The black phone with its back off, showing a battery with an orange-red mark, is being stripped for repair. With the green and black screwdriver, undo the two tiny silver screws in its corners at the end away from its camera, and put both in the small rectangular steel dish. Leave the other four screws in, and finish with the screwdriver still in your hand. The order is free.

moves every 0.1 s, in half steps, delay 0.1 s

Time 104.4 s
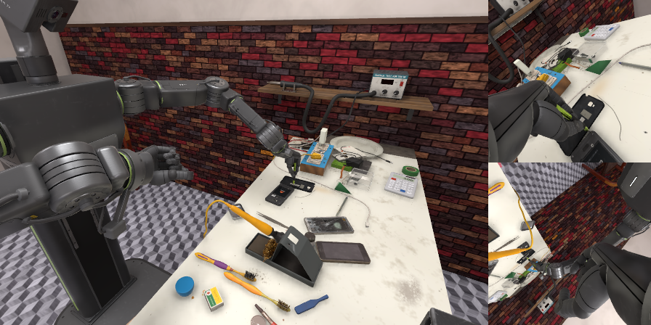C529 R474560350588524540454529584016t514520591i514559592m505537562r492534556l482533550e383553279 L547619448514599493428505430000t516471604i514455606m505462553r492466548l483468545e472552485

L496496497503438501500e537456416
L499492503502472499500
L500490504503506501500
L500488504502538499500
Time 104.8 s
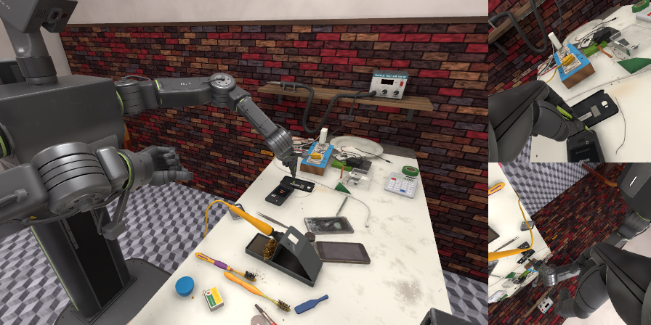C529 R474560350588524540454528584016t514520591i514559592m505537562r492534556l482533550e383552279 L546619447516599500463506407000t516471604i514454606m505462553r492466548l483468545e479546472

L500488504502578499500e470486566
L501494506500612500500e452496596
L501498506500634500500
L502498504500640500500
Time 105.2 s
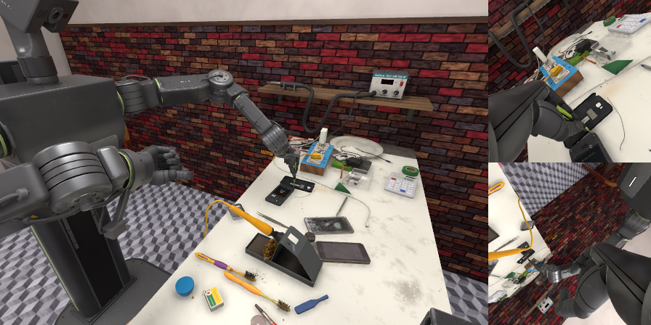C529 R474560350588524540454529584016t514520591i514559592m505537562r492534556l482533550e382552279 L547618448515599495434506425000t516471604i514454606m505462553r492466548l483468545e475544481

L504496503500634500500
L503496501499626498500
L504496500499612498500
Re503500501 L504494500498600496500e491514509
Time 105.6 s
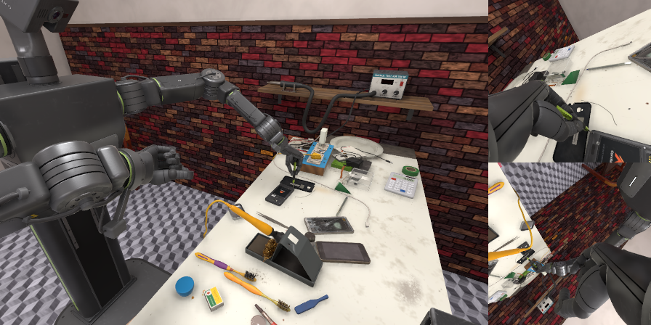C529 R474560350588524540454529584016t514520591i514559592m505537562r492534556l482533550e382552279 L547619448505599487400504491000t516471604i514454606m505462553r492466548l483468545e466546494

L507492501497588495500
Re504500503 L507492501498588496500e506548490
L508494498498598496500e520560469
L503496494496606497500
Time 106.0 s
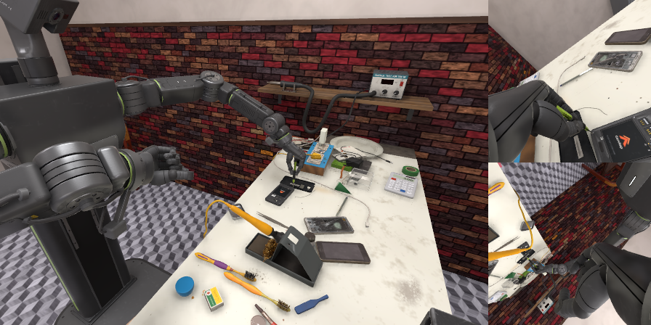C529 R474560350588524540454529584016t514520591i514559592m505537562r492534556l482533550e383552279 L548618448499599487410505543000t516471604i514454606m505462553r492466548l483468545e465549495

L501498493495598498500
L498498492496578497500
L497500495496548497500
L496502497
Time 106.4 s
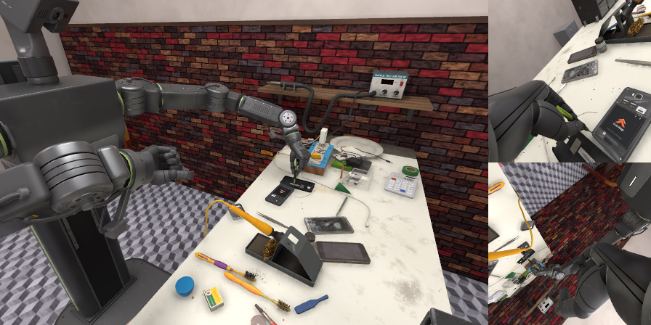C529 R474560350588524540454529584016t514520591i514559592m505537562r492534556l482533550e383552279 L549618448492599488445506583000t516471604i514454606m505462553r492466548l483468545e471557486

L496506500
L497506499
L497504499
hold
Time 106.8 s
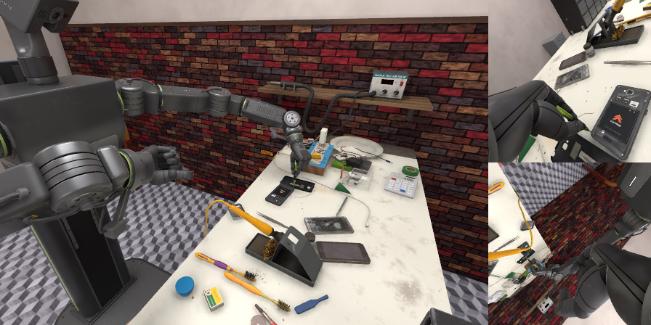C529 R474560350588524540454529584016t514520591i514559592m505537562r492534556l482533550e382552279 L549619448491599487454507588000t516471604i514455606m505462553r492466548l483468545e473559482

hold
hold
hold
L496500502500476500500
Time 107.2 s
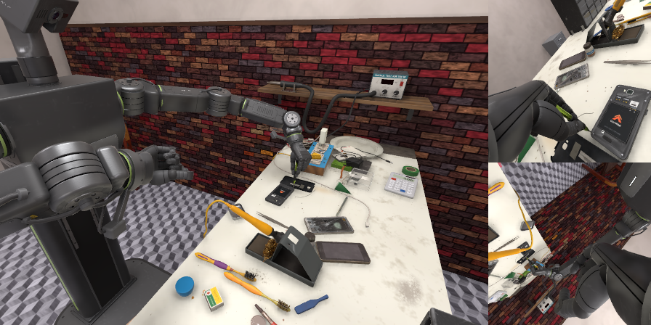C529 R474560350588524540454529584016t514520591i514559592m505537562r492534556l482533550e383552279 L549619447491599488454507588000t516471604i514455606m505462553r492466548l483468545e473559482

L496500502500450500500
L494500506500422500500
L492500507500408500500e459458568
L491500505499404498500
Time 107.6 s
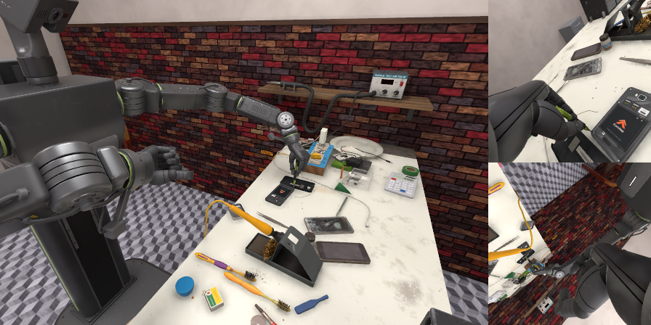C529 R474560350588524540454529584016t514520591i514559592m505537562r492534556l482533550e383552279 L549619448494599487431506572000t516471604i514454606m505462553r492466548l483468545e469557489

L491500500496408497500
L489502497496414497500
L488502495496410497500e490498510
L489502497497396499500
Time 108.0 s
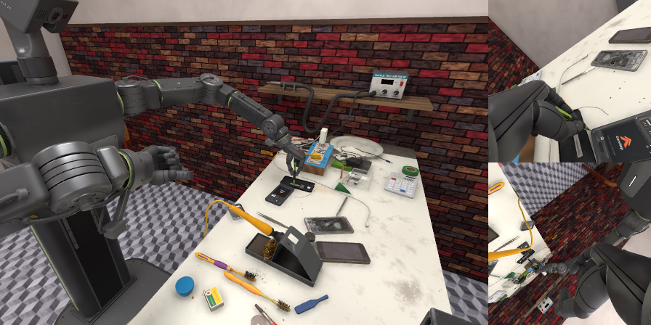C529 R474560350588524540454529584016t514520591i514559592m505537562r492534556l482533550e383553279 L548619449501599485404506529000t516471604i514454606m505462553r492466548l483468545e464550496

L493500499498382496500
L497500499500372496500
L496500497502370495500
L494500494501368497500e556516415
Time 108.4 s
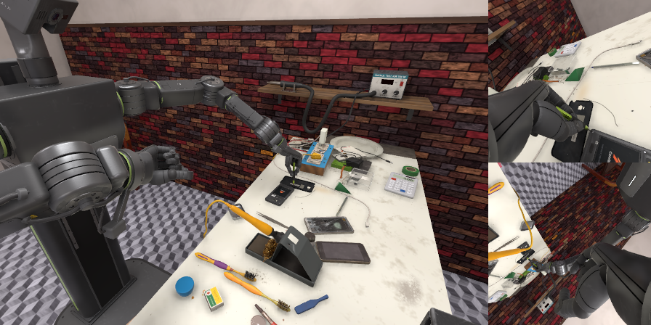C529 R474560350588524540454529584016t514520591i514559592m505537562r492534556l482533550e383553279 L547619449510599488406505465000t516471604i514455606m505462553r492466548l483468545e466552494

L492500493501374497500e563498398
L491504491502386499500e564466383
Re500502500 L493500495502412499500e554444389
L497496499504444500500e533454423
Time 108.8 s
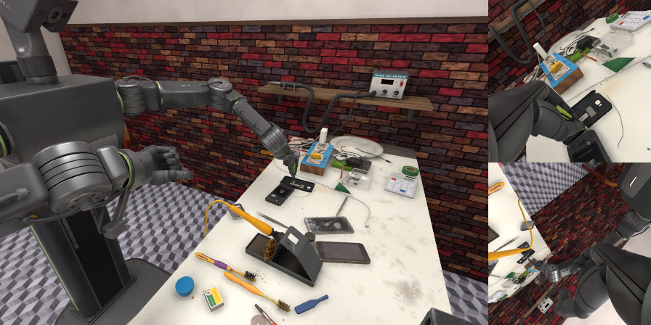C529 R474560350588524540454529584016t514520591i514559592m505537562r492534556l482533550e383552279 L546620447516599496449505414000t516471604i514455606m505462553r492466548l483468545e475552481

L500492504504480500500
L500490504503512501500
L500488504500548500500
L500490504500586500500
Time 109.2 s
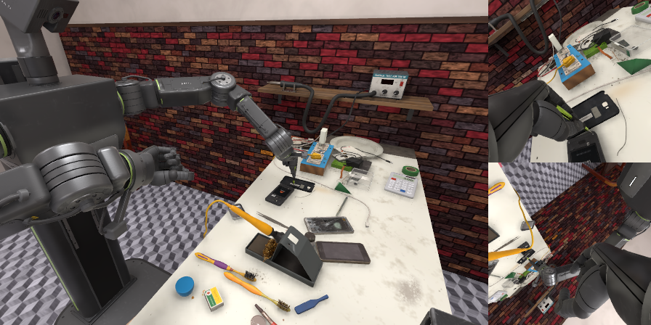C529 R474560350588524540454528584016t514520591i514559592m505537562r492534556l482533550e383552279 L546619448516599500461507408000t516471604i514454606m505462553r492466548l483468545e478546473

L501494506500618500500
L503496505502636499500
L503496505500640500500
L502498504500632500500
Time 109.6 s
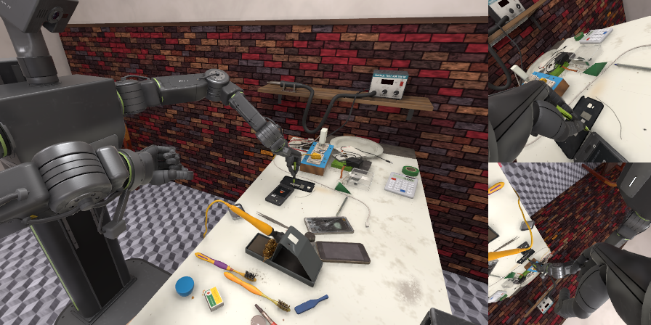C529 R474560350588524540454529584016t514520591i514559592m505537562r492534556l482533550e382552279 L547618448512599491413506451000t516471604i514454606m505462553r492466548l483468545e471545486

L503496501499624498500
L504494500498608496500
Re503498501 L507494501497596495500e495514507
L509492500497584495500
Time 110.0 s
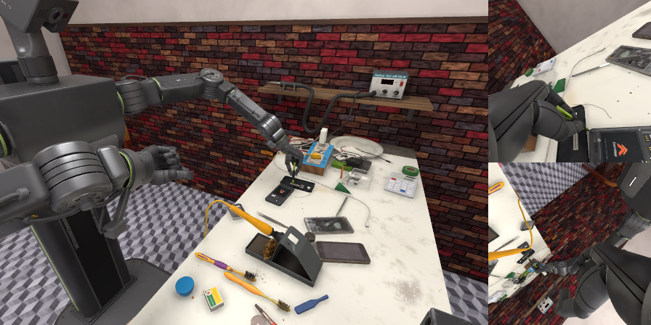C529 R474560350588524540454529584016t514520591i514559592m505537562r492534556l482533550e383552279 L547619448502599486402505517000t516471604i514454606m505462553r492466548l483468545e465546495

Re500498500 L508494498498586496500e509550486
L507494496499598498500e524562464
L502496495497606499500e538562441
L499498494495596498500
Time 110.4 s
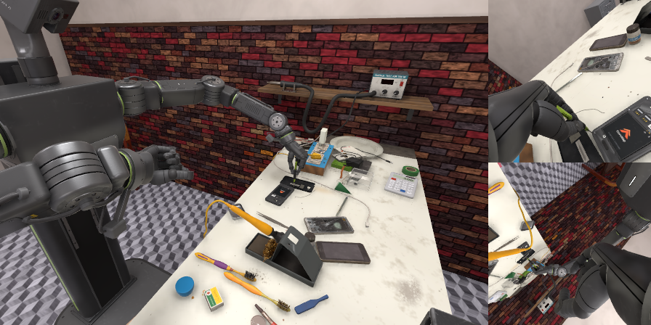C529 R474560350588524540454529584016t514520591i514559592m505537562r492534556l482533550e383552279 L549618448496599487422504562000t516471604i514454606m505462553r492466548l483468545e466551494

L498498492495574498500
L497500495496544497500
L496502497499522498500
L497504499
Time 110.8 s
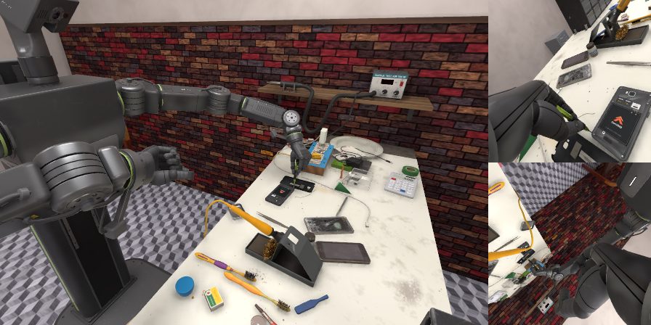C529 R474560350588524540454529584016t514520591i514559592m505537562r492534556l482533550e382552279 L549618448491599487452507588000t516471604i514454606m505462553r492466548l483468545e472558483

L497506499502502499500
hold
hold
hold
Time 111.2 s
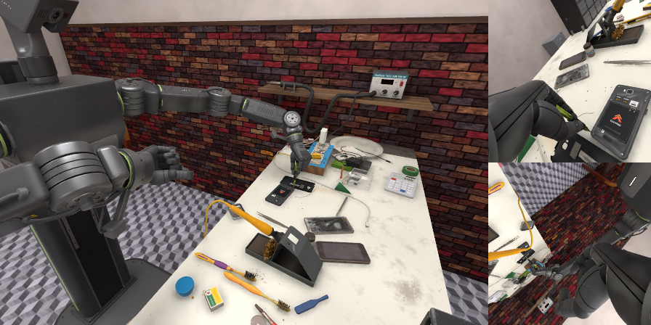C529 R474560350588524540454529584016t514520591i514559592m505537562r492534556l482533550e382552279 L549619448491599487454507588000t516471604i514455606m505462553r492466548l483468545e473559482

hold
L496500502500476500500
L496500502500450500500
L494500506500422500500
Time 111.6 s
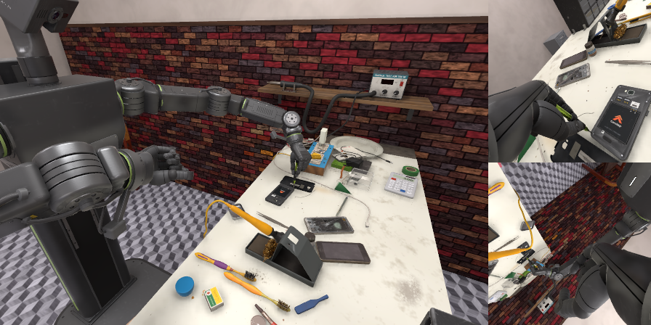C529 R474560350588524540454529584016t514520591i514559592m505537562r492534556l482533550e382552279 L549619447491599487452507588000t516471604i514455606m505462553r492466548l483468545e473559482

L494500506500408500500
L491500505497402499500e468456554
L491500500496406497500e478456535
L489502497496412497500e485468519
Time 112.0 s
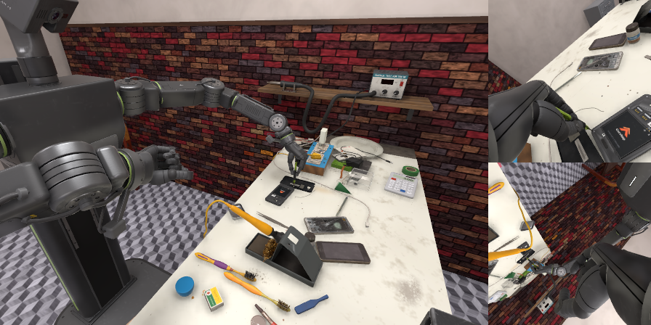C529 R474560350588524540454529584016t514520591i514559592m505537562r492534556l482533550e382552279 L549619449498599486414505551000t516471604i514454606m505462553r492466548l483468545e466554494

L488502495496412497500e490496510
L489502497496400497500e498508501
L493500499498386496500e516514480
L495500498500376496500
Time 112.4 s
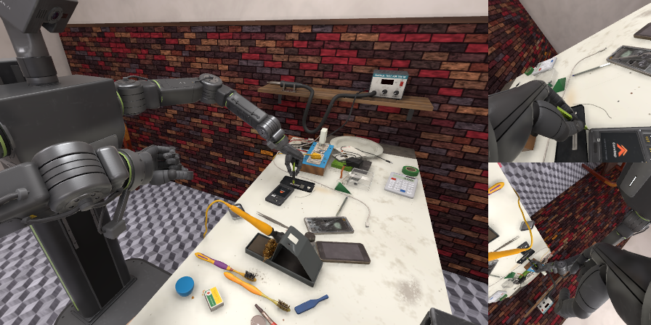C529 R474560350588524540454529584016t514520591i514559592m505537562r492534556l482533550e383552279 L547619449505599485400505501000t516471604i514455606m505462553r492466548l483468545e464550497

L495500496500372496500
L494500494500370496500
L492500493501374497500e562506400
L491504491502386499500e565474385
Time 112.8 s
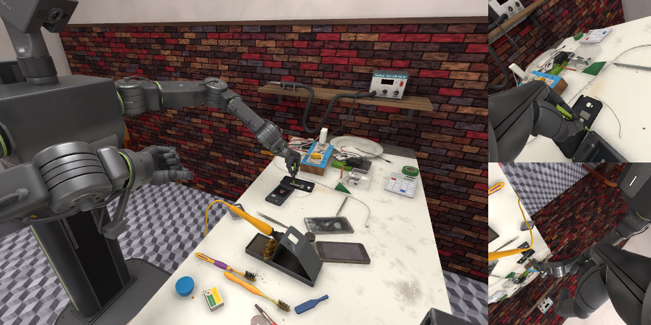C529 R474560350588524540454529584016t514520591i514559592m505537562r492534556l482533550e383552279 L547619448515599491424506435000t516471604i514455606m505462553r492466548l483468545e469553489

L492500493503408501500e558446389
L496496497504440498500e539452420
Re500508500 L500492504502476499500
L501490506502510499500
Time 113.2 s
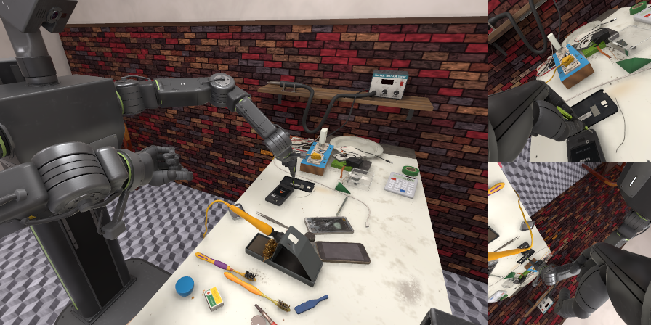C529 R474560350588524540454528584016t514520591i514559592m505537562r492534556l482533550e382552279 L546619447517599500463506407000t516471604i514454606m505462553r492466548l483468545e478547473

L500488504500544500500e485484535
L500488504502582499500e467484570
L500494504500614500500e450498597
L503498505502634499500
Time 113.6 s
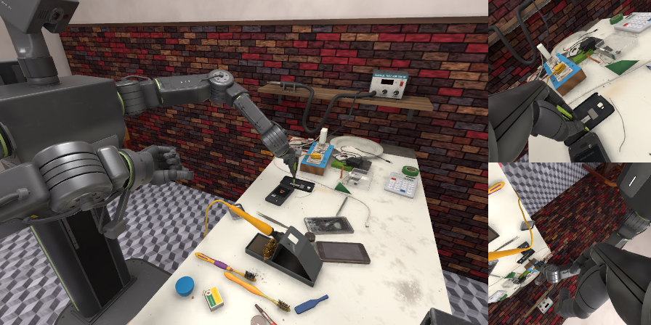C529 R474560350588524540454529584016t514520591i514559592m505537562r492534556l482533550e383553279 L547618448517599496439507421000t516471604i514454606m505462553r492466548l483468545e476544478

L505498504500638500500
L504498503500632500500
L503496501499622498500
L503494501498610496500
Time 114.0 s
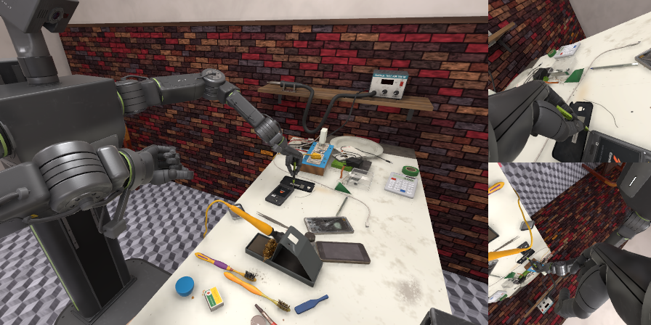C529 R474560350588524540454529584016t514520591i514559592m505537562r492534556l482533550e383553279 L547619448507599487401505484000t516471604i514454606m505462553r492466548l483468545e467545493

Re503500501 L505494502498596496500e493512508
L508492502498586496500
L509492500498584496500e509548486
L507494496498594496500e522560470
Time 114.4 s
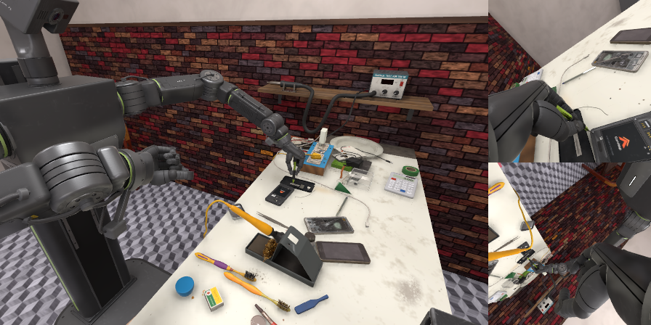C529 R474560350588524540454529584016t514520591i514559592m505537562r492534556l482533550e383552279 L548619449500599485405505532000t516471604i514454606m505462553r492466548l483468545e465547495

L503496494496606497500
L501498493496600497500
L498498492495580498500
L496500493496550497500
